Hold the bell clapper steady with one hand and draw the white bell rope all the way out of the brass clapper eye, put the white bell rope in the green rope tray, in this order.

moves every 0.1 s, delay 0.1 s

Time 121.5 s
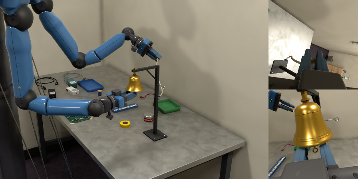C522 R497650615571496571571500429030e376646582 L537630693577557472538423448014e422633697

R483492483 L524486524517504504500
R484487484500500500518 L525487524517504504500
R486479486 L525487524518504504500
R487473488500500500522 L524487523517503503500
R488470488 L520489519514503502500
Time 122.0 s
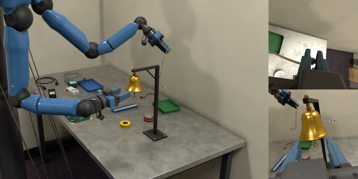C522 R487644605571496571571500429058e369645585 L551622706570570488538449423014e440618701

R488469487501500500522 L515491515512502502500
R487469488 L512492512509501502500
R488471489 L510494509507501502500
R493482493 L505497506504501501500
hold
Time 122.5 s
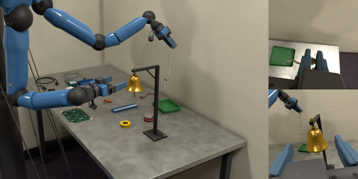C522 R480628598571496570570500429094e366644588 L559618714567575500536467413014e449608702

hold
hold
hold
R500500500
R500503500e501504500 L500503500e500504500
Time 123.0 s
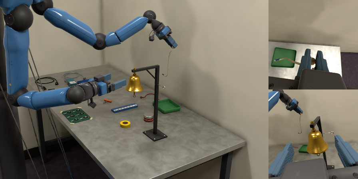C522 R480626598571495571571500429094e366644588 L560618715567575501536468412014e449607702

R500509500e501510500 L500509500e500510500
R500515500e501516500 L500515500e500516500
R500520500e500519500 L500520500e499520500
R500525500e500520500 L500525500e498523499
R500524500e500520500 L500524500e499522500
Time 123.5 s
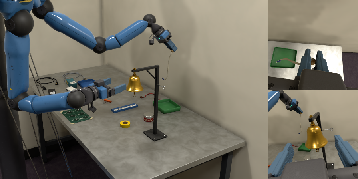C522 R480633598571495571571500429094e366651588 L560624715567575500536468412014e449614702

R499522500e500520500 L500522500e499521500
R499521500e500520500 L500520500e500521500
R500520500e501521500 L500520500e500521500
R500520500e501521500 L500520500e500521500
R500520500e501521500 L500520500e500521500
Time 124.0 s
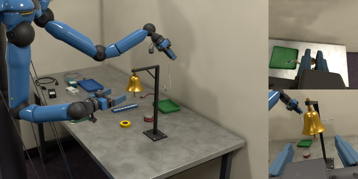C522 R480646598571495571571500429094e366662588 L560637715567575500536468412014e449626702

R500520500e501521500 L500520500e500521500
R500520500e501521500 L499520500e500521500
R499519500e501520500 L499519500e500521500
R499519500e501520500 L500519500e500521500
R500520500e501521500 L500520500e500520500
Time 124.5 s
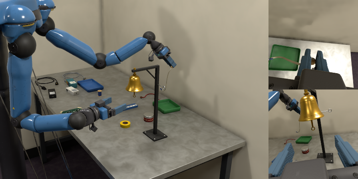C522 R480657598571495571571500429094e366674588 L560649715567575500536468412014e449637702

R500521500e501521500 L500521500e500521500
R500519500e501521500 L500519500e500521500
R500515500e502521499 L500514500e501519500
R500508500e502514499 L500508500e501512500
hold
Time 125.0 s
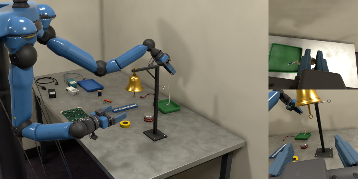C522 R480668598571495571571500429094e366686588 L560659715567575501536468412014e449649702

R499500500
hold
hold
hold
hold
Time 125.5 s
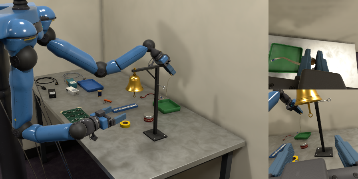C522 R480669598571495571571500429094e366687588 L560660715567575500536468412014e449649702

hold
hold
hold
hold
hold
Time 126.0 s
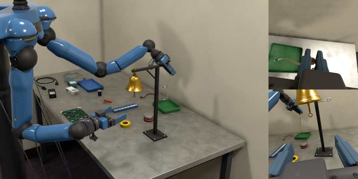C522 R480669598571495571571500429094e366687588 L560660715567575500536468412014e449649702

hold
hold
hold
hold
hold
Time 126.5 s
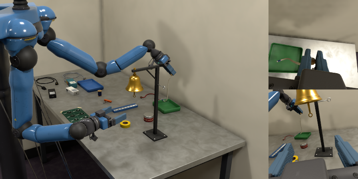C522 R480669598571495571571500429094e366687588 L560660715567575500536468412014e449649702

hold
hold
hold
hold
hold
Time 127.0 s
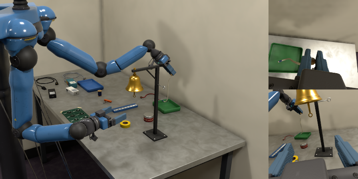C522 R480669598571495571571500429094e366687588 L560660715567575500536468412014e449649702

hold
hold
hold
hold
L499510499
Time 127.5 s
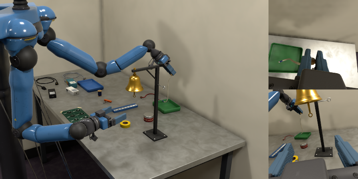C522 R480669598571495571571500429094e366687588 L560660715567575500536468412014e449649702

L499522499501500499500
L499530500
L498533501
L497533501
L496531500
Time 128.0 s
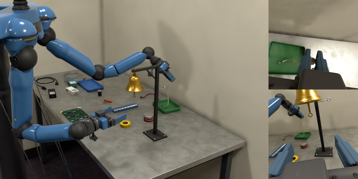C522 R480669598571495571571500429094e366687588 L559672715567574501536469412014e445655701

L496530500
L497531501
L499532502
L501533501
L503531502
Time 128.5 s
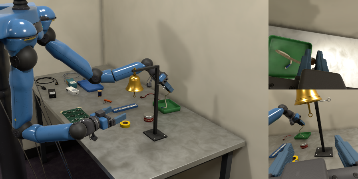C522 R480669598571495571571500429094e366687588 L558690715567574501536469412014e441660701

L505530502
L509528504
L513527505
L511524504
L507520503
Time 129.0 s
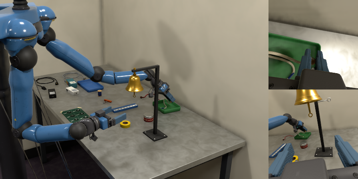C522 R480669598571495571571500429094e366687588 L562707717567574501536469412014e445655702

L503517502
L501513501
L500507500
hold
hold
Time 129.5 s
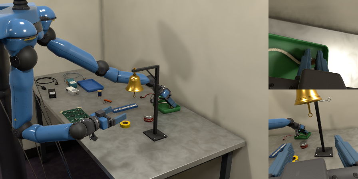C522 R480669598571495571571500429094e366687588 L565716718567574501536469412014e450648703

L499500500
hold
L500500500500500500514
hold
hold
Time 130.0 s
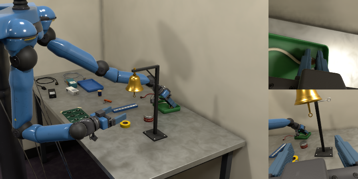C522 R480669598571495571571500429094e366687588 L564716718567574501536469412014e450648703

hold
hold
hold
L499496500
L497486500
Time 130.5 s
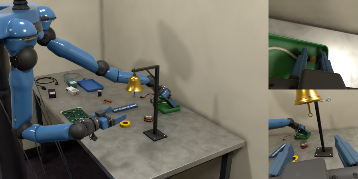C522 R480669598571495571571500429094e366687588 L564716718567574501536469412028e450648703

L496477500500500500504
L495473500
L494471500500500500535
L493467500
L492464500500500500540
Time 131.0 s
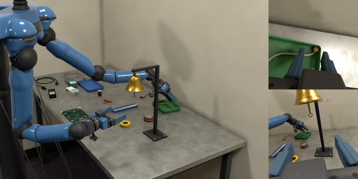C522 R480669598571495571571500429094e366687588 L562704718567574501536469412046e444656702

L491462500500500500534
L492467500
L496482500
hold
hold
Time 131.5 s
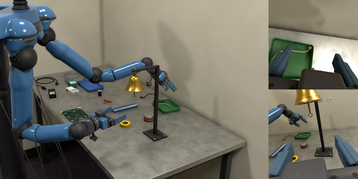C522 R480669598571495571571500429094e366687588 L558687718567574501536469412094e441659702

hold
hold
hold
hold
hold
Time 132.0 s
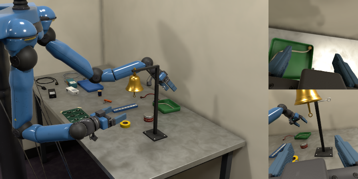C522 R480669598571495571571500429094e366687588 L558687718567574501536469412094e442659702

hold
hold
hold
hold
hold
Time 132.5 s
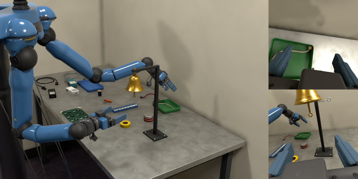C522 R480669598571495571571500429094e366687588 L558687718567574501536469412094e442659702

done
